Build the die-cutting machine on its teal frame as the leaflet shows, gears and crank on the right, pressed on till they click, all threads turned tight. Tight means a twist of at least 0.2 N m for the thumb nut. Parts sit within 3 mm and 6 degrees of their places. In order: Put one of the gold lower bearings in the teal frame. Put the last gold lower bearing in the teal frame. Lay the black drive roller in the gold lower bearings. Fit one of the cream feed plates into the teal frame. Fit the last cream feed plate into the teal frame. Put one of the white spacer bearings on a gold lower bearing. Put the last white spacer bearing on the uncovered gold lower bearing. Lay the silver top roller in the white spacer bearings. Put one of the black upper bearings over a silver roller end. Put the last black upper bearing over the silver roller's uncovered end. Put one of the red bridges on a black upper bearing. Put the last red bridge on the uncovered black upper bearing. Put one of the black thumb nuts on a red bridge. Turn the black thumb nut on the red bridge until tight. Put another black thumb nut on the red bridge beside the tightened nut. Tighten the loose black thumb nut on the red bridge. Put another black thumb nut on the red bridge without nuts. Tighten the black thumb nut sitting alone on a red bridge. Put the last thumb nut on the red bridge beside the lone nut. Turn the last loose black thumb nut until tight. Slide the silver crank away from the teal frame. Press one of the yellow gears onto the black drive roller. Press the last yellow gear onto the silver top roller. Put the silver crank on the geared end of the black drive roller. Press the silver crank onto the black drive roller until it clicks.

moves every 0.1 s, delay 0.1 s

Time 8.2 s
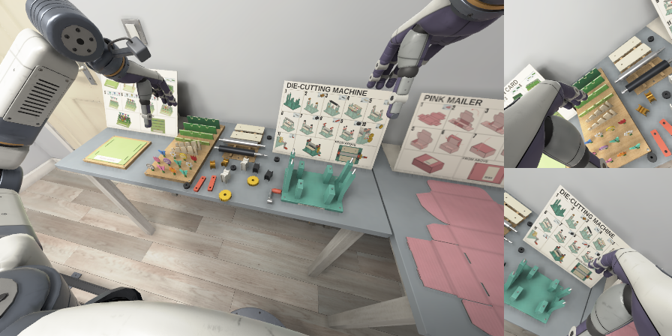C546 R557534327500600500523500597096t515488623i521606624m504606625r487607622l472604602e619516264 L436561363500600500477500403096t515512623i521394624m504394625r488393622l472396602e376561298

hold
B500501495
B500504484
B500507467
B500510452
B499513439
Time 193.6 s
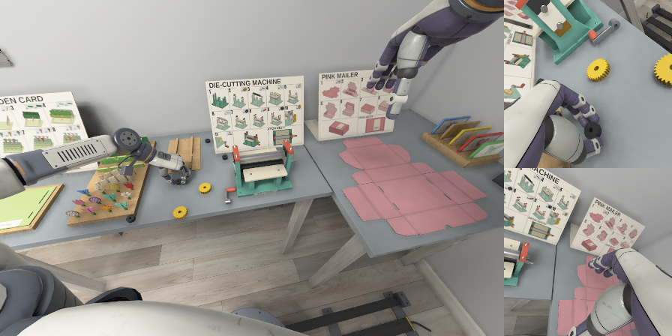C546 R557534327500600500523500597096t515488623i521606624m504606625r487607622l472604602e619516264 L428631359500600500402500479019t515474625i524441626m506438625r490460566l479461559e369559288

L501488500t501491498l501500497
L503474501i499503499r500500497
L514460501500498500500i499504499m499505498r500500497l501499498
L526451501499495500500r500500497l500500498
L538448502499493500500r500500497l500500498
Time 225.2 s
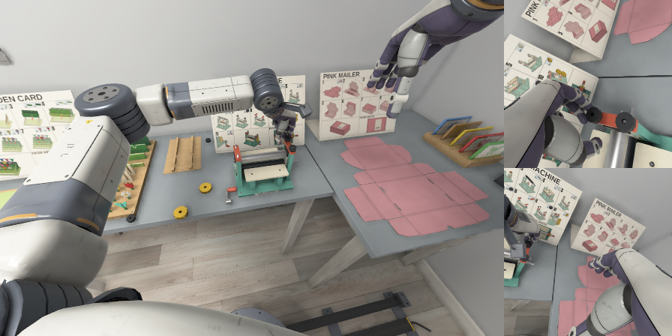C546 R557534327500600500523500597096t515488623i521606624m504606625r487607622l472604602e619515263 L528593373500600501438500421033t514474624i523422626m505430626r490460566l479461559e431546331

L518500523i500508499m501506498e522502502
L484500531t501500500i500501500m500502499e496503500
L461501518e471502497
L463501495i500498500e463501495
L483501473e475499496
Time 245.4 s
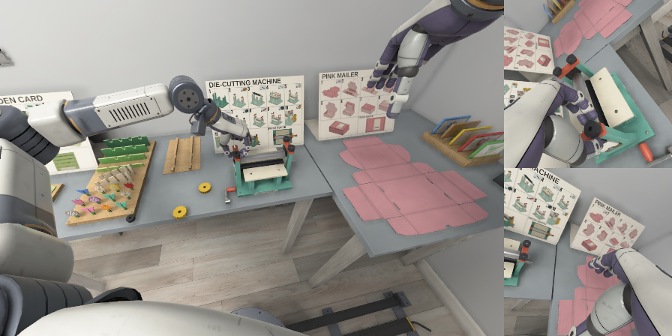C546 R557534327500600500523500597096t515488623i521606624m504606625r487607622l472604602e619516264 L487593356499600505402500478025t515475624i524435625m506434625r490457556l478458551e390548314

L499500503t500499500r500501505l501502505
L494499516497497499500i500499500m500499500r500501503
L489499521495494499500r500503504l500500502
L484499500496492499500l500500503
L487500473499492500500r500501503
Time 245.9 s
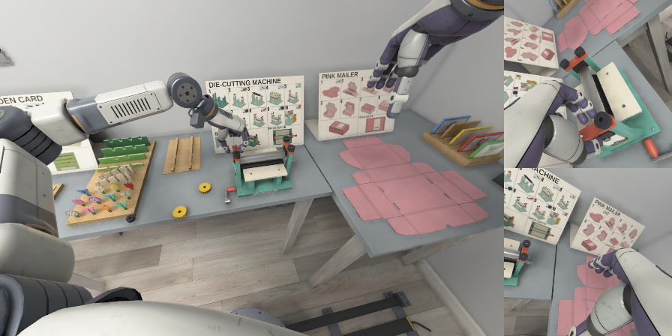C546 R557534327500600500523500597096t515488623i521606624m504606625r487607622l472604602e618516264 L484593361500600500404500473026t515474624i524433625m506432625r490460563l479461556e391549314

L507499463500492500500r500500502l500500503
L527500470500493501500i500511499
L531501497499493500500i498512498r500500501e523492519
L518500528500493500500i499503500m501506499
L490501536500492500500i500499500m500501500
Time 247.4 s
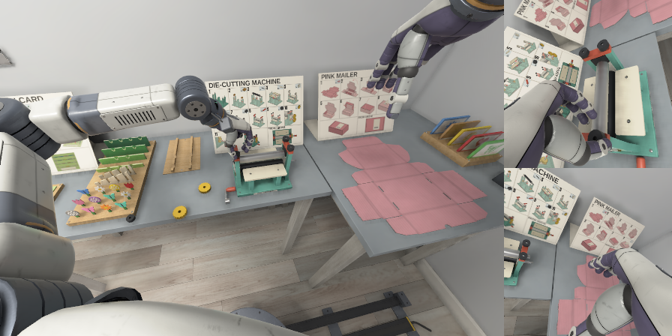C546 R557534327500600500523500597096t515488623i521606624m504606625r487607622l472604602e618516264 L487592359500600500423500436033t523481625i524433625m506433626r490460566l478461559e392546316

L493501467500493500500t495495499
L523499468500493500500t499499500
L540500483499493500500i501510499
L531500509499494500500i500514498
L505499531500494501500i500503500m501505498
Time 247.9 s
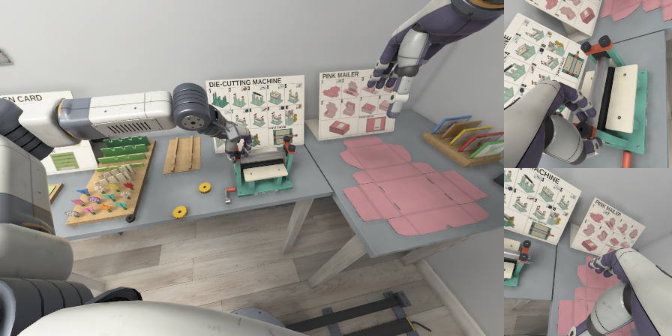C546 R557534327500600500523500597096t515488623i521606624m504606625r487607622l472604602e618516264 L491593351500600500433500426028t514474625i524432625m506430626r490460566l478461559e391545314

L475500529500496500500e490500492
L461501509i500498500e473501478
L470502485t490493499m500499500e473500477
L498502466t495495499e490501491
L527500472t499499499e512497511
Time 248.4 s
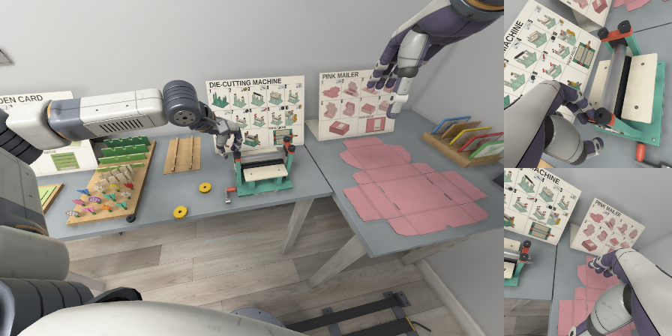C546 R557534327500600500523500597096t515488623i521606624m504606625r487607622l472604602e619516263 L481593356500600501437501422029t516474625i524428626m506433625r490460566l478461559e388546310

L542500487i501510499
L530500511i500514499m501503500
L504499531i500504499m501505499
L474501527i499500500m500501500
L460501509i500498500
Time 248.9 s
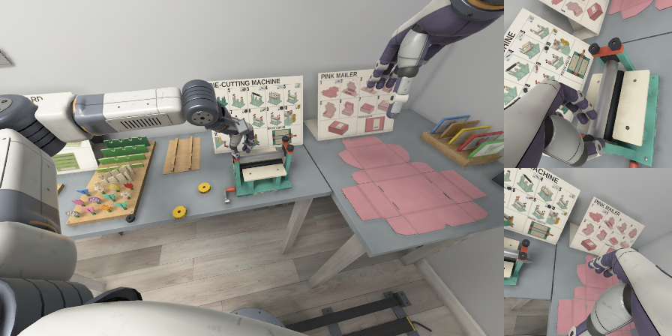C546 R557534327500600500523500597096t515488623i521606624m504606625r487607622l472604602e618516264 L490593359500600500436500423030t523479625i524435625m506433625r490460566l478461559e394545317

L470502485t491494500
L497501467t495495500e489499490
L527500472t498499500e513494511
L542500487t499500500i501510499e528494524
L530500511i500514499e527497521
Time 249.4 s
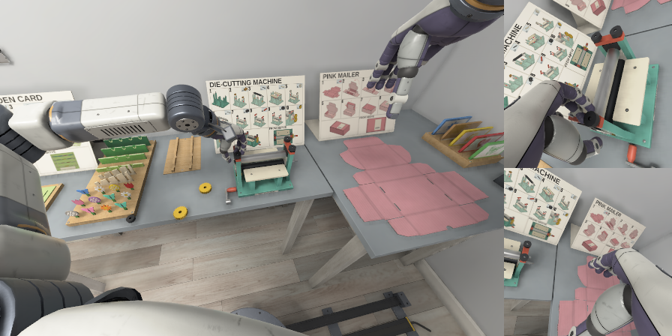C546 R557534327500600500523500597096t515488623i521606624m504606625r487607622l472604602e619516263 L487593352500600501438501422032t515474624i524427626m504427627r490460566l478461559e389545311

L503499531i500503500m501505499e511500508
L473501527m500501500e486502489
L460501508i500498500
L470501485t487493499
L498501467t494495499
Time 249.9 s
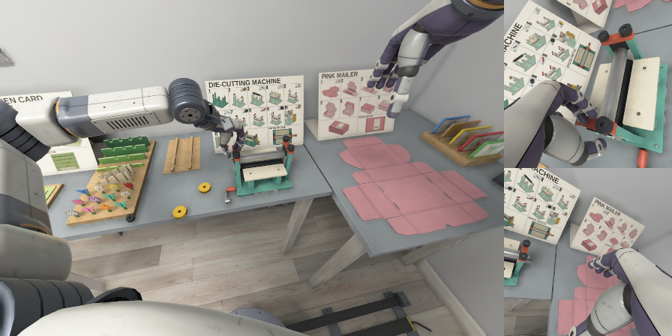C546 R557534327500600500523500597096t515488623i521606624m504606625r487607622l472604602e619516264 L482593359500600500437500422028t517476625i524433625m506433625r490460566l478461559e390545313

L527500472t499499500
L543501486i501509499
L531501511i500514498
L503500531i500504499m501505498
L473500527i499500500e486500489
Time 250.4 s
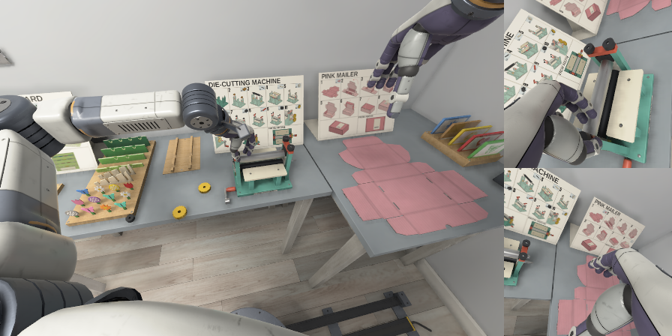C546 R557534327500600500523500597096t515488623i521606624m504606625r487607622l472604602e618516264 L491593356499600500437500423026t515474625i524434625m506432626r490460566l478461559e393545317

L460501509i500498500m501500500
L471501485t491493499
L498501467t495495499
L527499472t499499499
L542500487t499500500i501510499m499500500
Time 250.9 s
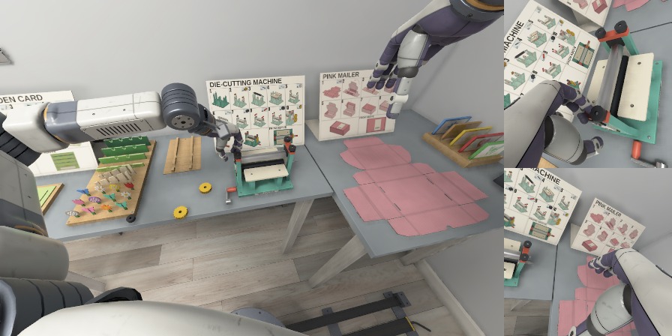C546 R557534327500600500523500597096t515488623i521606624m504606625r487607622l472604602e619516263 L483593353501600501438501422033t515473624i523419626m507432625r490460566l478461559e387546309

L532500510i500515499m501501500e526495521
L504499530i500504500
L474500526i500499500
L460501509i500498500
L470502485t491494499
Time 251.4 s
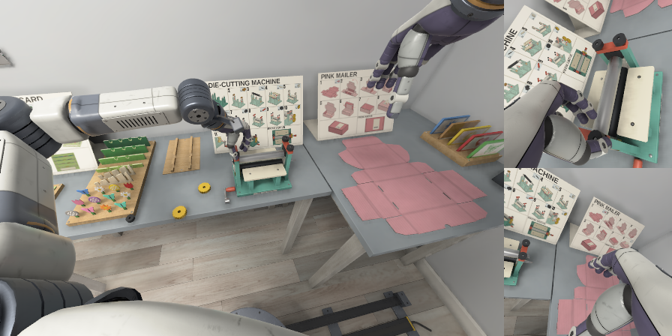C546 R557534327500600500523500597096t515488623i521606624m504606625r487607622l472604602e618516264 L486593359500600500437500423032t526480625i524433625m506432625r490460566l478461559e392545316

L496501469t493495499
L519500478t498499500
L530501493t499500500i501508499
L522500500i503514498
L504500505
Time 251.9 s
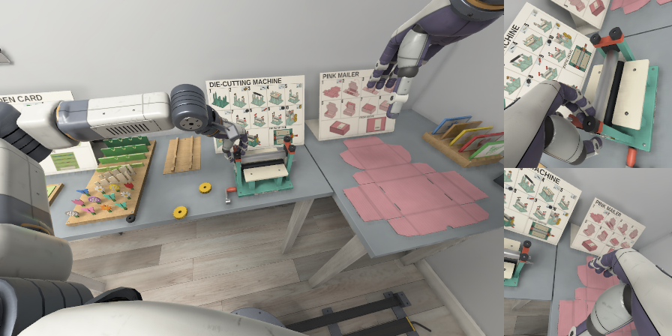C546 R557534327500600500523500597096t515488623i521606624m504606625r487607622l472604602e619516264 L487593354500600500437500422028t515473624i523431626m506431626r490460566l478461559e390546313

L494500505i500501500
Li500498501e498496498
hold
Li500499500
hold
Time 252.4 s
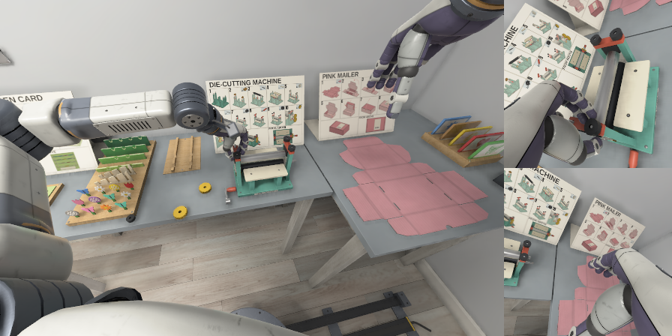C546 R557534327500600500523500597096t515488623i521606624m504606625r487607622l472604602e619516264 L486593355500600500437500423026t515474624i524433626m506432626r490460566l478461559e391545313

hold
Lt500495500i500505500m500506500
hold
Lt500495500i500505500m500506500
Lt500498500i500499500m500500499
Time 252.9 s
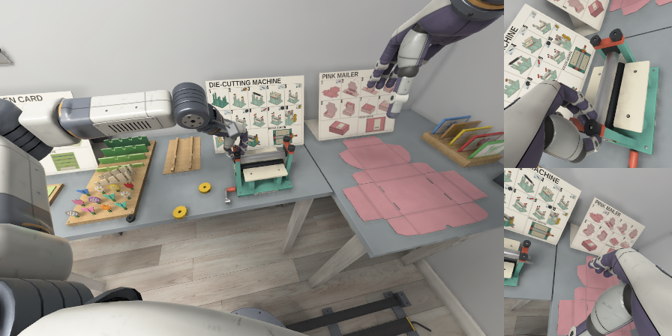C546 R557534327500600500523500597096t515488623i521606624m504606625r487607622l472604602e619516264 L487593355500600500437500423020t515470625i524436626m506436626r490460566l478461559e390545314

Lt502484495i499508497m500509496r500499499l501500499
Lt504470487i498516494m499516492r500500497l501500497
L500500500500501500500t505462480i497521491m499521489
L501500500500508500500t505463481i496520492r500500497l501500497
L501499500500515500500i496520492m498521490r500500497
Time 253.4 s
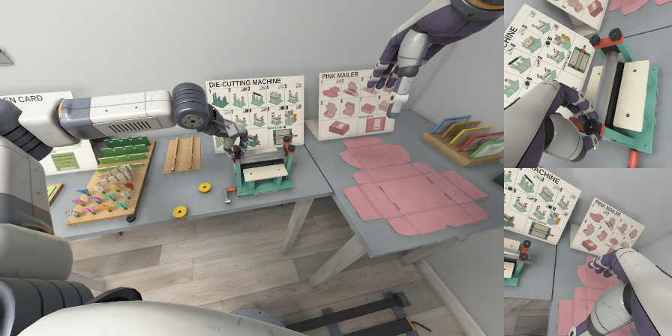C546 R557534327500600500523500597096t515488623i521606624m504606625r487607622l472604602e619516264 L486593355500600500436500423015t516467624i525438625m508437625r491460563l479461557e390545314

L502499499500520500500l500500498
L502500499500521500500m498519491r500500497l500500498
L501500499500520500500
L501500499500520500500t501463481r499499497l500499498
L501499499500521500500
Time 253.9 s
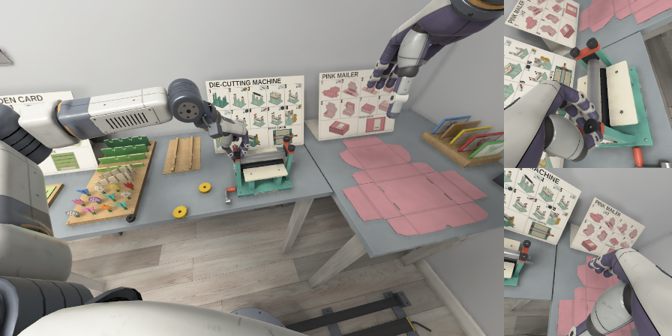C546 R557534327500600500523500597096t515488623i521606624m504606625r487607622l472604602e619516264 L486593355500600500414500448012t519466624i526438625m503440624r491460559l479461553e389547312

L502499498500521500500
L502500498500521500500t497464481i495520492r500499499l500499499
L502500497499520500500
L501499497499515500500e505499504
L502499497500511500500t494464481i496522491m502515492r500498499l500499499
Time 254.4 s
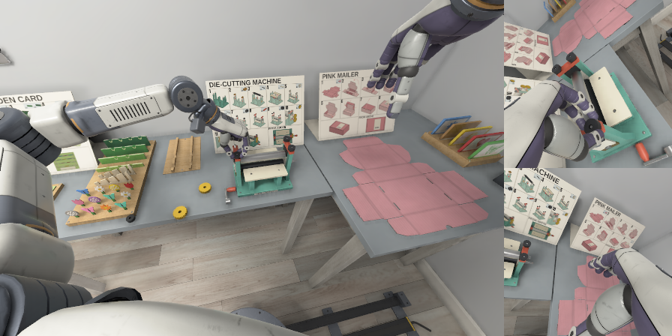C546 R557534327500600500523500597096t515488623i521606624m504606625r487607622l472604602e619516264 L486593355500600500402500479012t522466623i524437625m503442624r490459557l478459552e391549314

L502499497500509500500
L501500496500508500500
L500499499500498500500t492464481
hold
hold
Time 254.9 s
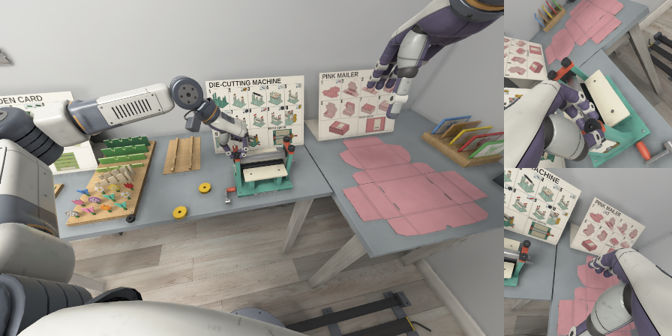C546 R557534327500600500523500597096t515488623i521606624m504606625r487607622l472604602e619516264 L486594355500600500401500485011t522466623i525437625m503442624r490457556l478458551e391549314

Lt491464481
hold
Lt495476490i496515495m502511495
L501500499t498494498i499504499m501503499
Lt500501500i500499500m500499500
Lt499503500i501497500m499497500
Lt498506500i500494500m499494500r500500501l500500501
Lt495516500i500486500m500484500r500502504l500502504
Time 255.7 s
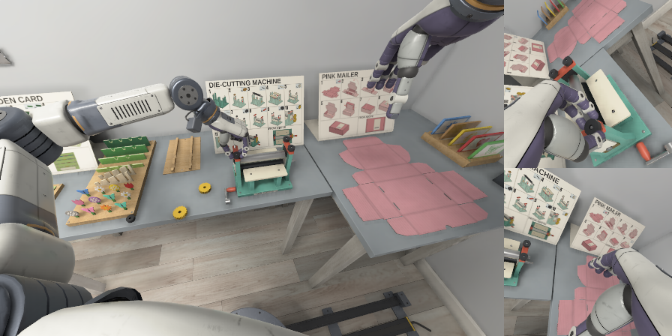C546 R557534327500600500523500597096t515488623i521606624m504606625r487607622l472604602e619516264 L486594356500600501401500484017t522469624i525435626m502439625r490457556l478458551e391549314

Lt495514500i499490500m503485500r500501503l501503504
Lt496508500m503491500r500502506l501501503
Li499500500m503498500l500500502
Lt498500501r500500504l500500502
Lr500500502
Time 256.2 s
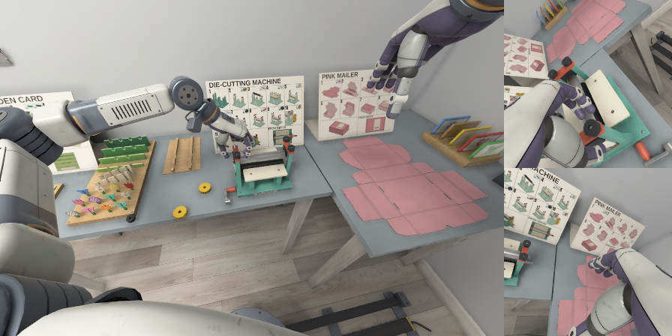C546 R557534327500600500523500597096t515488623i521606624m504606625r487607622l472604602e619516264 L486594355500600500401500485045t516483624i524424626m505423625r490460562l478460555e391549314

L500499500t499499500r500500502l500500502
L499495500r500500502
L497485499l500500502
L488480495500501500500
L468487487500502501500l501501501
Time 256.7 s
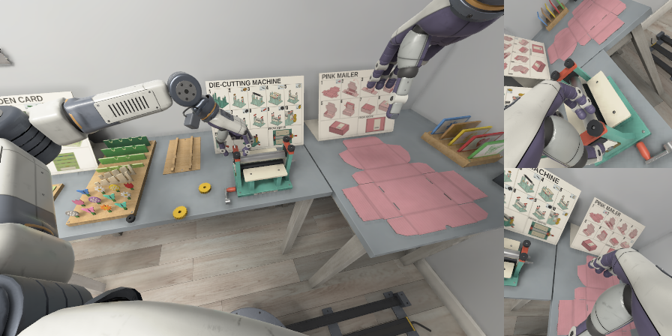C546 R557534327500600500523500597096t515488623i521606624m504606625r487607622l472604602e619516264 L485590355500600501401500485043t515482624i524424626m506424625r490460566l478460559e391549314

L448499480500503502500
L437508476500504502500
L434511475499504502500
L435511475499504502500
L435511475499504502500
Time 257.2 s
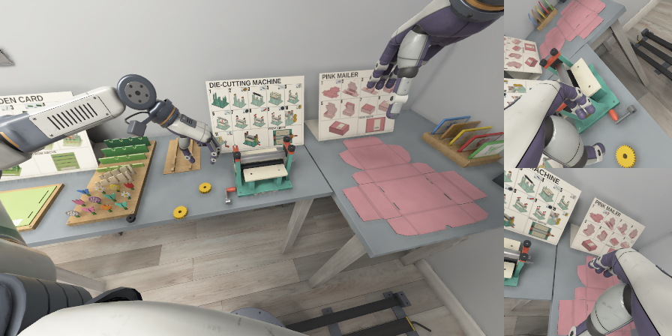C546 R557534327500600500523500597096t515488623i521606624m504606625r487607622l472604602e619516264 L458591345498600501401498490043t515482624i524424626m506424625r490460566l479461559e375551297

L436512475499504502500
L435512475499504502500
L436512476499504502500
Re500500500 L435512476499504502500e488503449
L436513475499504502500
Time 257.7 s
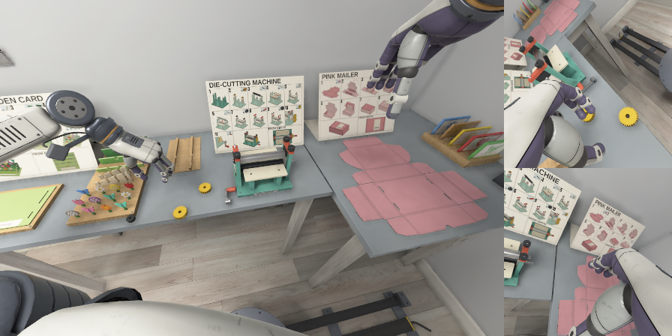C546 R557534327500600500523500597096t515488623i521606624m504606625r487607622l472604602e619516264 L426597333495600501400495497043t515482624i524424626m506424625r490460566l479461559e362552269

L439518477500504502500
L449532480499504502500
L463544486499503502500
L480545493
L493537498
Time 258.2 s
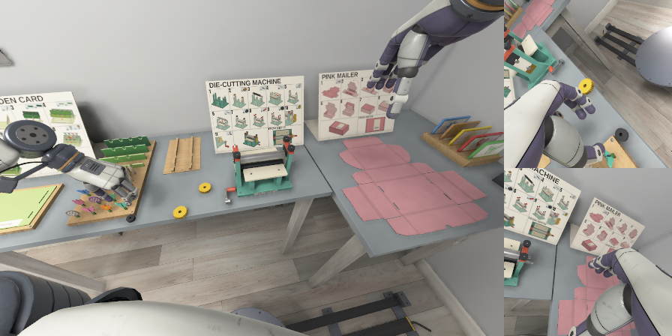C546 R557534327500600500523500597096t515488623i521606624m504606625r487607622l472604602e619516264 L400611323493600500400493503043t515482624i524424626m506424625r490460566l479461559e360553250

L500526500
L501516500e499502502
L500507500e499503500
hold
hold
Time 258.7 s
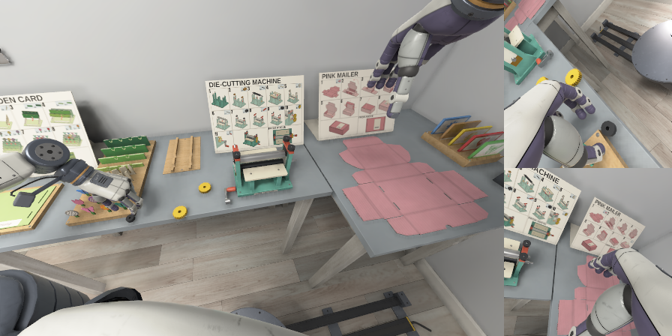C546 R557534327500600500523500597096t515488623i521606624m504606625r487607622l472604602e618516264 L400621323492600500400492503043t515482624i524424626m506424625r490460566l479461559e360553251

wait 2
L500508497t500498500i500503500m500502500
L500516494500499500500t500495500i500506500m500504500
L499521493m500504500
L499519495t500496500i500506500m500504500
L500516498t500496500i500506500m500504500
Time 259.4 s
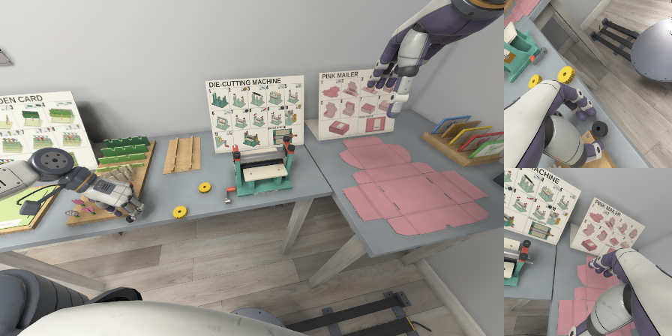C546 R557534327500600500523500597096t515488623i521606624m504606625r487607622l472604602e618516264 L399627321492600500400492502034t515478624i524430626m506428625r490460566l479461559e360552250

L501512499t500496500i500506500m501504500
L500506500t500496500i500506500m501504500
Lt500496500i500506500m500504500
Lt500496500i499506500m500505500
Lt500496500i499507499m500505500
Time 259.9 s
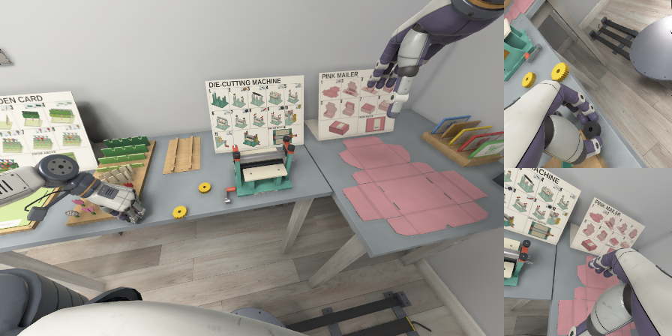C546 R557534327500600500523500597096t515488623i521606624m504606625r487607622l472604602e618516264 L399631320492600500400492502021t515473624i524439626m506434625r490460566l479461559e360552251

Lt500501500i500502499m500505500
Lt500499500i500503499m499500500
Lt500493498i499504499m500501499
L500499500t501488497i499506498m500502498r500500497l500499498
L500489500t501486496i498507498m500505498l501500497
